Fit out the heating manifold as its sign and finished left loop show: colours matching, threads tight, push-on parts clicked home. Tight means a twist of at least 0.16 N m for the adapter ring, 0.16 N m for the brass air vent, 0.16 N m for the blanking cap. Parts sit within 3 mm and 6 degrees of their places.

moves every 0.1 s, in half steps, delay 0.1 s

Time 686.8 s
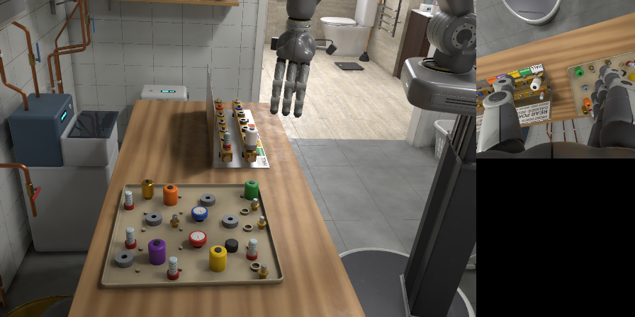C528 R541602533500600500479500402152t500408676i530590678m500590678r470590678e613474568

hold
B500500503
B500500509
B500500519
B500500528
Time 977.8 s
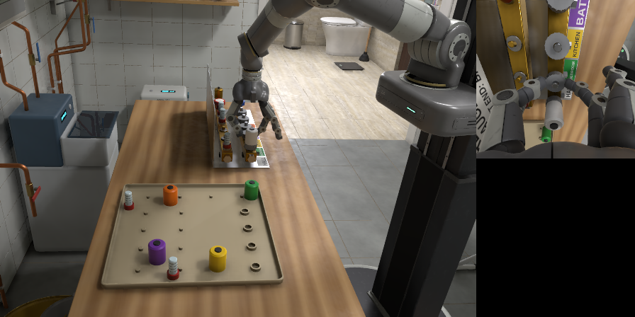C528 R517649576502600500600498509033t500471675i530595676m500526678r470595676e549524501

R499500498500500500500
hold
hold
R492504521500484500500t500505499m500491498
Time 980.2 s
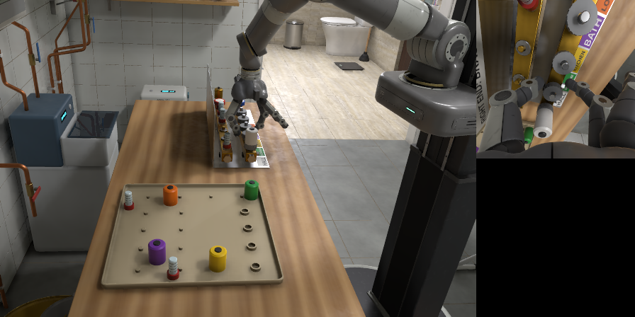C528 R514650581502600500593499536039t500467676i530624658m500529678r470624658e547522508

R520498415t500501500
R547500442m500492499e527480452
R552500501m500489498e510486491
R522502558m500496499e484500538
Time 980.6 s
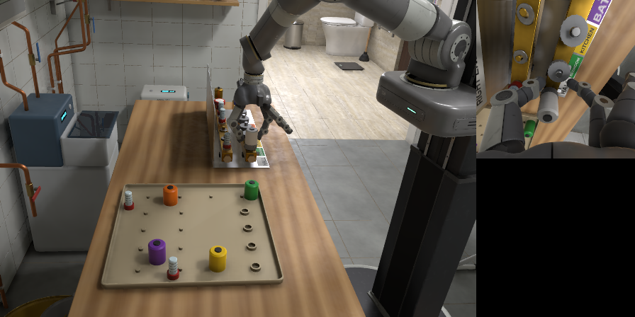C528 R520649570501600501593499536039t500468676i530624657m500531678r470624658e551520499

R481502583m500499500
R455502559m500501500
R451502504t500508498
R478498442502500499500t500504499m500501500
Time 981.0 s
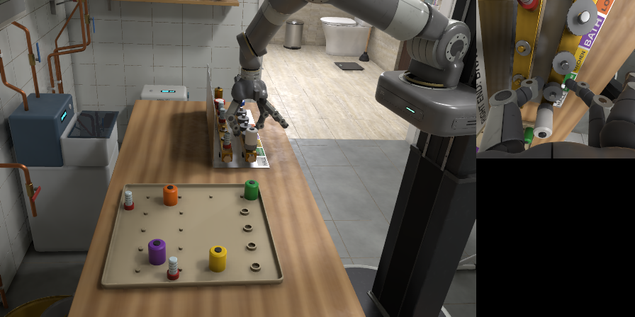C528 R514650581501600500593499536039t500466676i530624657m500529678r470624657e547522508

R520498415t500501500
R547500442m500493499
R552500499m500489498
R522500558m500496500
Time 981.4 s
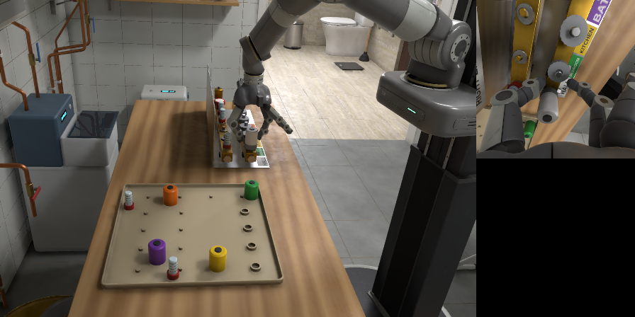C528 R520649570502600501593498536039t500468676i530624657m500531678r470624657e551520499

R481500583m500499500
R455502559m500501500
R451502504t500508498m500501500
R478498442t500504499
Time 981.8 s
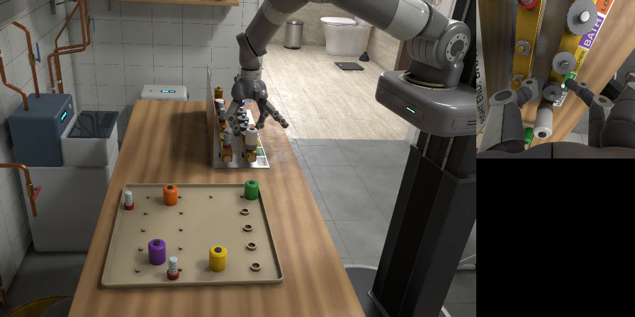C528 R514650581502600500593498536039t500466676i530624657m500529678r470624657e547522508

R518498415t500501500
R547502442e528480454
R554502498m500489498e510484493
R522502558m500496499e483500541
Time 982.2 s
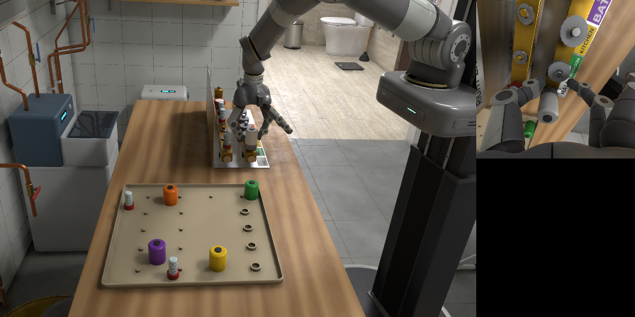C528 R520650570502600501593498536040t500468676i530624657m500531678r470624657e551520499

R479500584m500499500e467518564
R455500559t500505499
R451502504t500508498
R478498442t500504499m500501500
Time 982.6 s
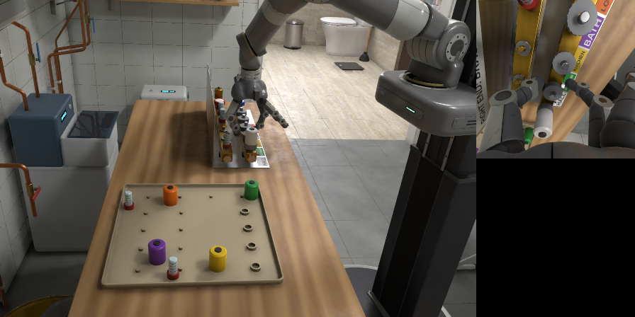C528 R514650581502600500593498536039t500466676i530624657m500529678r470624657e547522507

R520498415t500501500
R547500442m500493499
R552502499m500490498
R522502558m500496500
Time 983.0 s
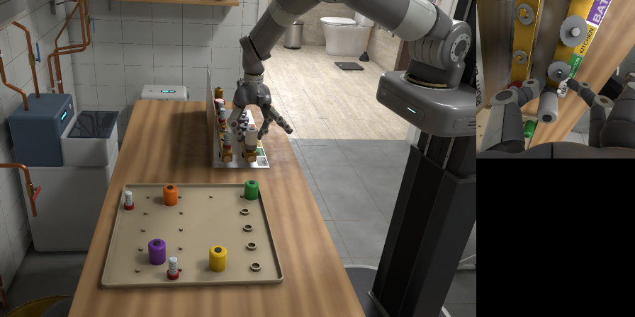C528 R520649570501600501593498536040t500468676i530624657m500531678r470624657e551520499

R482500585m500499500
R460500560
R457502504t500508498m500501500
R485498444t500504499e513506454
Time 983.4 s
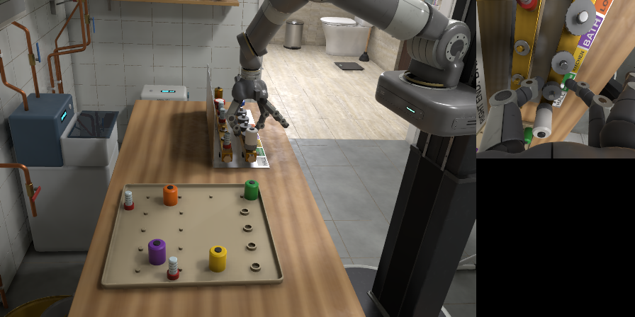C528 R515650581502600500593498536039t500466676i530624657m500529678r470624657e547522508

R518500420500498500500t500501500
R523500458501486502500m500496499
R511500516500474500500m500492499
R502500535498480501500m500497500
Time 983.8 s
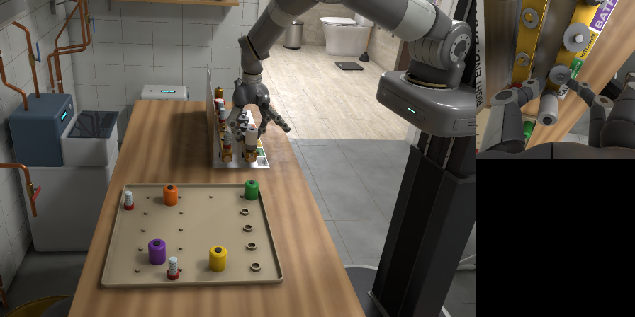C528 R517649572501600502590498543040t500468676i530624657m500531678r470624657e551521500

R498500521m500498500
R499500502500498500500
hold
R500500500
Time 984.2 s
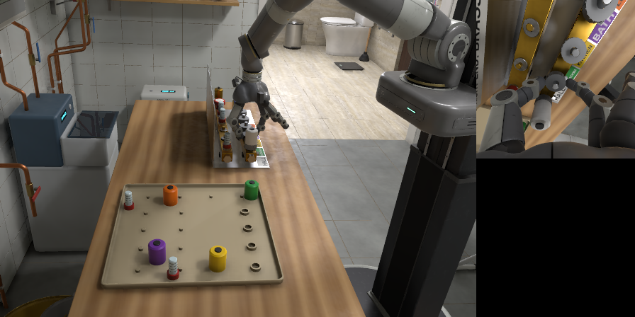C528 R517650575501600501587499549038t500468676i530624657m500530678r470624657e549520505

hold
Rt500505500
R500500500500502500500t500506500
Rt500501500
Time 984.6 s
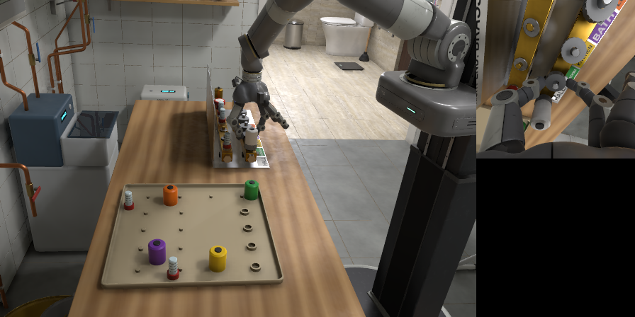C528 R517650575501600501587499549037t500469676i530624657m500530678r470624657e549520504

R501500502500504500500t500508497i500497502m500485496r500498502
R502500501500506500500t500516494i500493506m500473490r500494505
R500500500500506500500t500523491i500492506m500464485r500493506
R500500500500510500500i500492506m500466485r500492506
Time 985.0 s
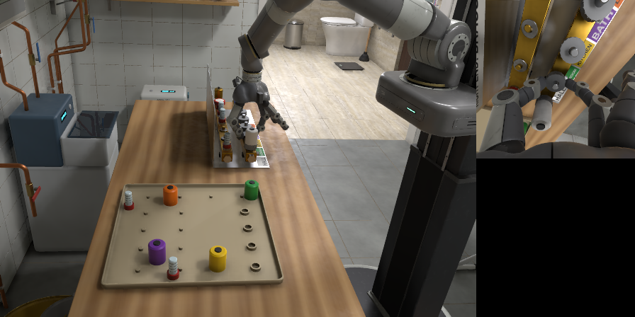C528 R517650576501600501589499546033t500471676i530620661m500527678r470621661e549520504

R500498500500522500500t500523491i500492506r500492506
R500498500500532500500i500492505m500466486r500492506
R500498500500536500500i500492505r500492505
R502498499500538500500i500492505r500492505
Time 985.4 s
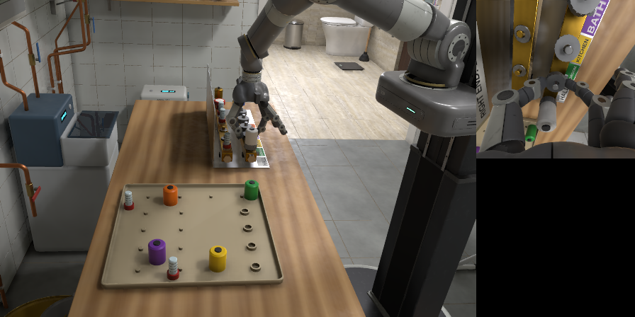C528 R517650575502600500595498530033t500471675i530610668m500527678r470611668e549522503

R500498500500538500500i500492505r500493504
R502498499500538500500i500492505r500492504
R502498499500538500500i500491504
R502498499500538500500m500465485r500494503
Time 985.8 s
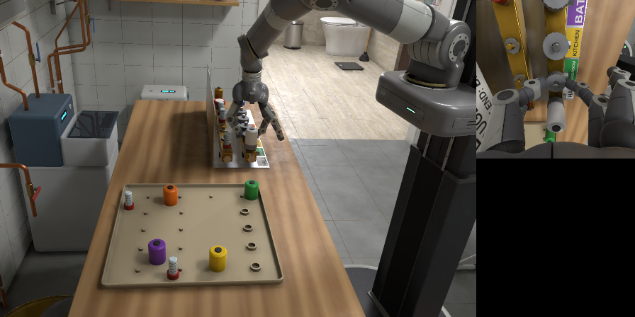C528 R517650575502600500600498502033t500471676i530600674m500527678r470601673e548525500

R501498502500538500500i500496502r500494503
R501500502500538500500
R500500500500538500500
R501502496500536500500
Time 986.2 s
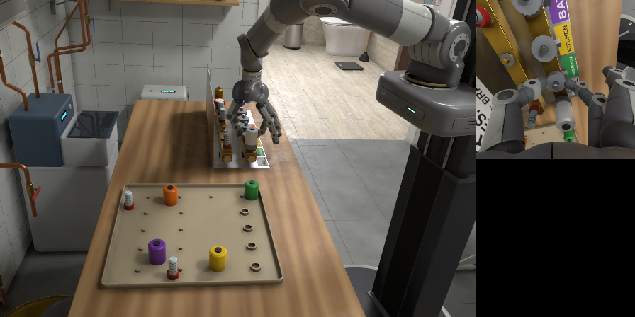C528 R517649576502600500597498474031t500472675i530595676m500526678r470595676e548528498

R500502494500524500500
hold
R499504498
hold
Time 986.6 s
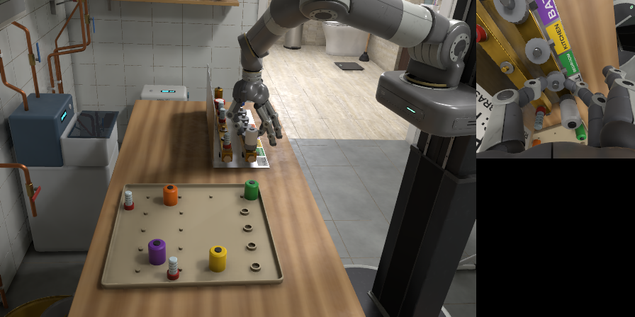C528 R517649576502600500592498461030t500473675i530595676m500526677r470595676e548530497

Rt500516495m500474491
R499502498t500506499m500491498
Rt500499500m500501500
Rt500498500m500502500
R501504498500494500500t500497500m500503500
R502504499500466500500t500496500m500503500
R500502500500436500500t500494500i500515492m500505500r500515492e501478516
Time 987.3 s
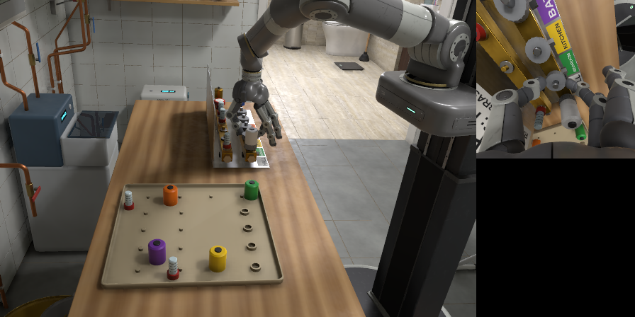C528 R517649575502600500593498463036t500470675i530595676m500529678r470595676e548530497

R500500500500424500500t500494500i500519489r500519489
R500498500500422500500t500496500i500519489r500519489
R500498500500420500500t500499500i500516489r500515489
R501500502500426500500i500511491r500511491
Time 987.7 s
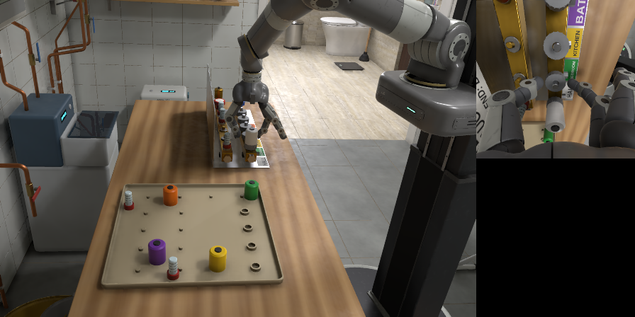C528 R517650575502600501599498515047t500464675i530612667m500533678r470612667e549524501

R500500500500456500500i500507494r500508493
R500498500500486500500i500504496
hold
R500500500
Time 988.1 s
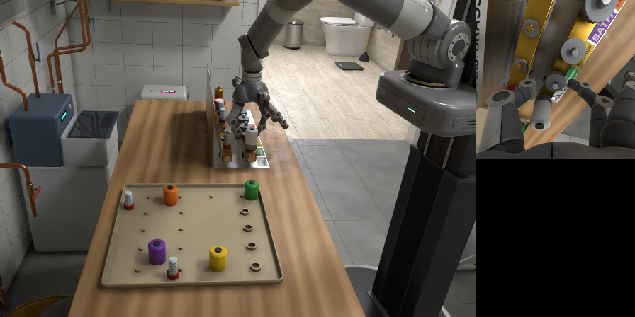C528 R517650575501600501587498549047t500464675i530623658m500534678r470623658e549519504

Rt500503500i500501499m500496500
Rt500504500
Rm500496500
Rt500504500m500496500
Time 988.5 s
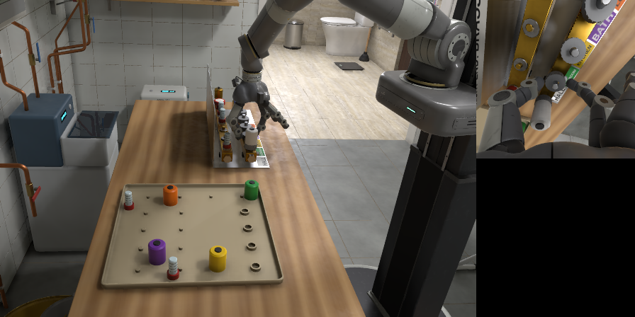C528 R517650575501600501587498549041t500466675i530624657m500531678r470624657e549519504

R500500500500502500500t500504500m500496500
R500500500500504500500m500496500
R500500500500504500500t500504500m500501500
R500500500500506500500t500506499i500498502m500488497r500498502
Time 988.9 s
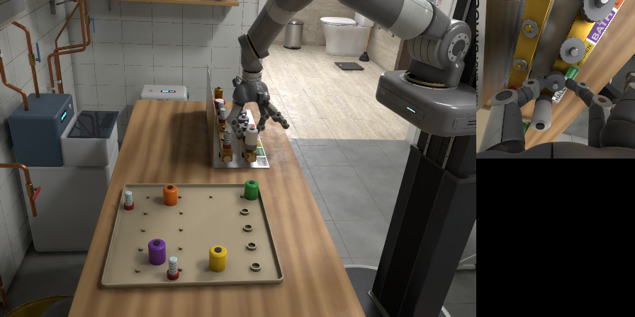C528 R517650576501600501588498547036t500469675i530624657m500528678r470624657e549520504

R500500500500510500500t500514495i500495505m500475491r500493506
R500500500500520500500t500521492i500493506m500465485
R500500500500532500500i500492506r500492506
R500500500500538500500t500522492i500492506m500466485r500492506
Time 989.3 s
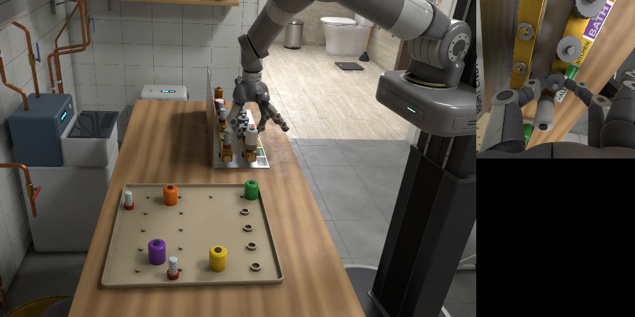C528 R517649576502600501593498537031t500471675i530619662m500526677r470618662e549521503

R500502500500536500500i500492506m500467486r500492506e496522487
R499504498498528501500i500492505r500492505
R499504498500520500500i500492505r500492505
R500500500500494500500i500492505m500466486r500492505
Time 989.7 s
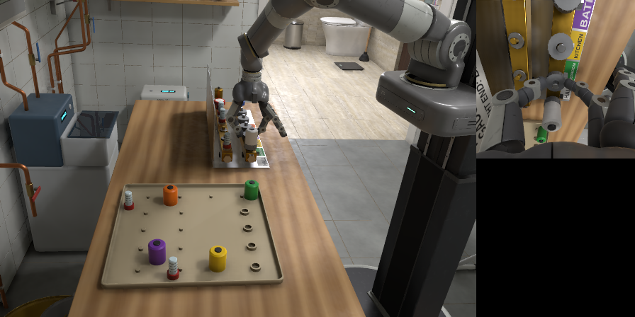C528 R517649576502600501599498516032t500471675i530609669m500526677r470608669e549524501

Ri500492505r500492505
Ri500492504r500493503
hold
hold
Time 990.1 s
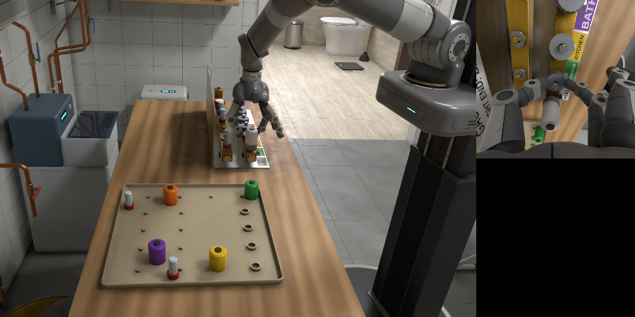C528 R517649576502600501598498521031t500472675i530599675m500526677r470598675e549523501

R500500500t500512496m500480493
Rt500501500i500502499m500498500r500501500
Rt500499500m500501500
R500500500t500498500m500502500r500501500
Rt500497500m500503500
Rt500495500i500507497m500505500r500506497
Rt500494500i500514491m500505500r500515491
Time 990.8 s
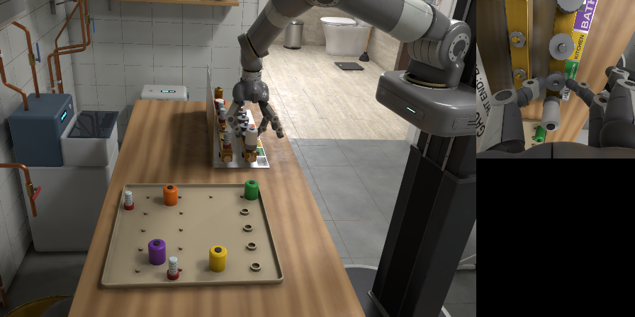C528 R517649576502600501598498520039t500468675i530599674m500530678r470599674e549523501

Rt500497500i500516490r500516490
R500498500t500495500i500515489m500505500r500515489
R500490500t500494500i500512491m500506500r500512491
R501478496i500508494r500508493
